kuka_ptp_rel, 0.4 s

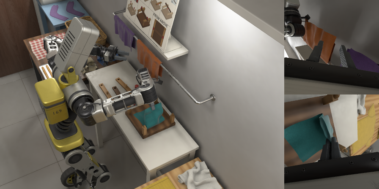R joints 105 17 -117 92 -87 100 71, 447 -170 129, -1 -57 -82, -1 -82 57, 2. L joints 17 78 -28 129 8 1 66, 454 176 267, 70 -71 0, 71 70 0, 44. Torso joints 436. Base. Camera -246 -1232 1485, 36 61 -70, 87 -49 1

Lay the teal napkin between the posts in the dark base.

R: PTP_REL {A1 -3.06, A2 -8.51, A3 -1.45, A4 -6.49, A5 0.07, A6 3.27, A7 2.11}
R: GRIP(0.0)
L: PTP_REL {A1 0.09, A2 -0.01, A3 -0.09, A4 0.00, A5 -0.01, A6 -0.02, A7 0.00}
